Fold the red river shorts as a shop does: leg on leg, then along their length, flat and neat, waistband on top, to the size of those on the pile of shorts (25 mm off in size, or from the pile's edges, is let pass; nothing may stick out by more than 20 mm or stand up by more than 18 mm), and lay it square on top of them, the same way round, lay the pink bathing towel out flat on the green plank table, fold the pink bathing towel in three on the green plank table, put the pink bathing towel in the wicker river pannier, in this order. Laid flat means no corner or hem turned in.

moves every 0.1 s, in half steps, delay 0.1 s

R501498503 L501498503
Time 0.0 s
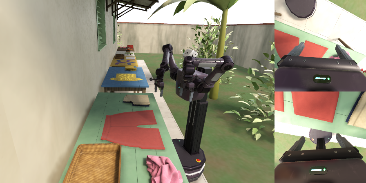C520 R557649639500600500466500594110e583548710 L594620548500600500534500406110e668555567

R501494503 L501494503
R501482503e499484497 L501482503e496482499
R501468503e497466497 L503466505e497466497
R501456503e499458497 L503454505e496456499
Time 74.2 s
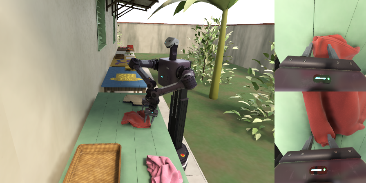C520 R526695635480598499402480494050e496581674 L530695581479598499402479495050e598588548

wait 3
L499500504
hold
hold
L499498502
hold
hold
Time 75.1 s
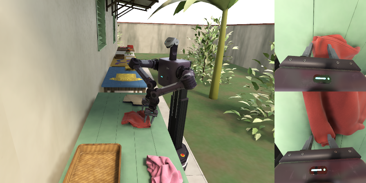C520 R526695635480598499402480494050e496581674 L530695582479598499402479495050e598588548

R501488503 L501488503
R501476503500500500505 L501474503501500498505
R501460503501500498500 L501458503
R501448504501500496510e495462522 L501448503501500498510
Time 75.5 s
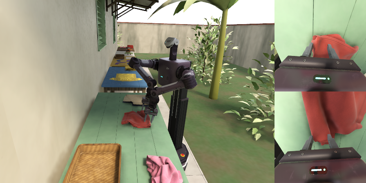C520 R526691635480598499402480494050e496580675 L530692581480598499402480495050e598587548

R496442505 L498442499499500496500
R496444505499500497500 L496442501499500496500
R492450506499500496500 L492448499499500496500
R487454508500500494500 L488454498500500494500e487472506
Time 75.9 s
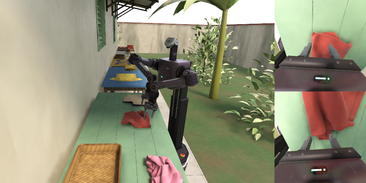C520 R525679636483598499402483495060e495571680 L529679581482598499402482494060e600582548

R479456512 L480456496e480472510
R470458515501500496500 L470456494499500496500
R462460519501500496500 L463458492499500496500
R455462523499500496500 L454462491499500496500
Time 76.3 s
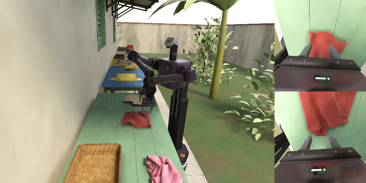C520 R520669638486599499401486494060e492566690 L524670579486599499401486495060e597576550

R446464524499500496500e490480564 L446464491501500496500
R441468527501500496500e493482561 L440468491501500496500
R439474526501500496500e494490557 L440474489499500496500
R441480525501500496500 L445480488499500496500
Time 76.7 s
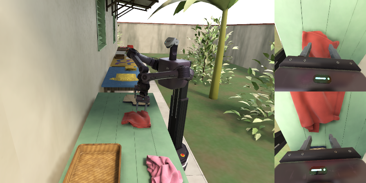C520 R507662643489599499401489494060e490561704 L511662577489599500401489494060e588572554

R456486519 L456484492
R472492514 L472490495
R487496506500500500500 L489494496
L498498499
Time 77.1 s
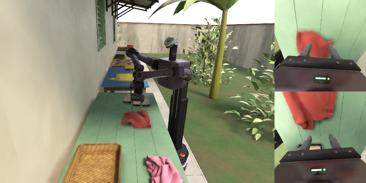C520 R498660647491600500401491494060e489561713 L502660575491600500401491494060e579571559

R502498501
hold
hold
R499498504 L501498503498506499500
R497498510 L500500506499512497500
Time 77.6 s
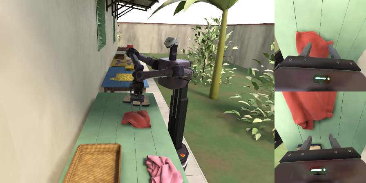C520 R498659647491600500401491494060e489561713 L502660575491600500401491494060e579571559

R493496515499500502500 L497500510499520497500
R489496520 L494502513498528499497
R486496523499500502500 L493502516498532499500
R486494525499502504500 L493502516499534497500
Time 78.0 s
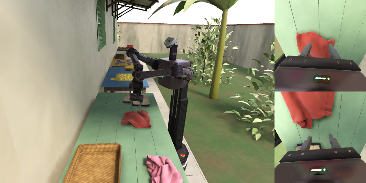C520 R496659650490600499401490494060e489561717 L501660576492600500401492510060e576571561

R486494525 L492502518499536497500
R486496523501500503500 L492502518500536500500e482492517
R486496523501500504500e503496516 L494504517500536500500
R487494521e505494518 L494504517498536499500
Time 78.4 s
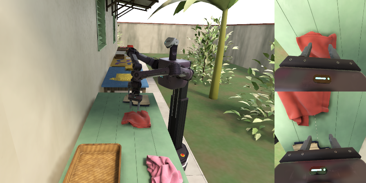C520 R492658655489599499401488495060e489561723 L498661580494600501407494536057e573569564

R487494521499500502500 L494504517498534499500
R486494523499500502500 L493504516498534499497
R484494522501500504500 L492504518499536497500
R484496522 L494504519499536497500
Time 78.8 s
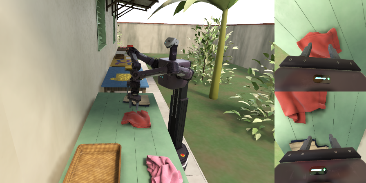C520 R488657660486599499401486495060e490560728 L497662584495600502420495560057e569568567

R484496522501500503500 L494504517498536499500
R487494521499500504500 L494504517498536499496
R487494521499500504500 L494506517498534499500
R485496520 L494506519499534497500
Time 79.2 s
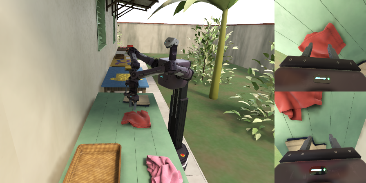C520 R484656664484599499401484495060e491561734 L494664588497600501441497580053e566567571

R485496520501500503500 L494506519499536497500
R485494520501500504500 L494508519498536499500
R486494518 L496508518498536499500
R486494518499500504500e507498517 L496506518498536499497
